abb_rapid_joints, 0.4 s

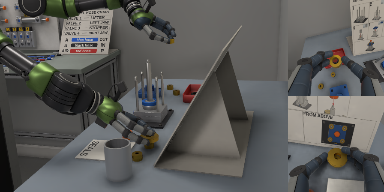R joints 9 0 61 75 -48 -1, 586 -199 36, 87 0 -50, 10 -98 17, 36, tips 0 -27 145, 12 20 145, -12 31 147. L joints 15 -10 107 52 -78 32, 551 220 217, 82 -7 -57, -23 -95 -21, 22, tips 0 21 145, 12 -15 146, -12 -21 147. Torso joints 839. Base. Camera 836 -1016 387, -29 92 -28, 96 28 -5
T_ROB_R: MoveAbsJ [8.6,0.1,61.4,74.8,-47.9,-0.6], vmax, fine, tool0;
T_ROB_R: g_MoveTo 36.1;
T_ROB_R: Set_thumb [0.0,-27.3,144.9];
T_ROB_R: Set_index [11.5,20.5,144.7];
T_ROB_R: Set_middle [-11.5,31.2,147.0];
T_ROB_L: MoveAbsJ [15.3,-10.4,107.5,51.7,-77.8,32.2], vmax, fine, tool0;
T_ROB_L: g_MoveTo 21.7;
T_ROB_L: Set_thumb [0.0,20.9,145.3];
T_ROB_L: Set_index [11.5,-15.1,145.8];
T_ROB_L: Set_middle [-11.5,-20.7,146.9];
Set_torso [839.0];
Set_base [0.0,0.0,0.0];

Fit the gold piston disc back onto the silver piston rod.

T_ROB_R: MoveAbsJ [8.6,-2.0,67.5,71.4,-49.1,4.5], vmax, fine, tool0;
T_ROB_R: g_MoveTo 21.1;
T_ROB_R: Set_thumb [0.0,-20.0,143.6];
T_ROB_R: Set_index [11.5,21.0,145.4];
T_ROB_R: Set_middle [-11.5,20.9,144.8];
T_ROB_L: g_MoveTo 7.1;
T_ROB_L: Set_thumb [0.0,17.8,144.3];
T_ROB_L: Set_index [11.5,-15.0,145.9];
T_ROB_L: Set_middle [-11.5,-15.8,145.0];
Set_base [0.1,0.0,0.0];
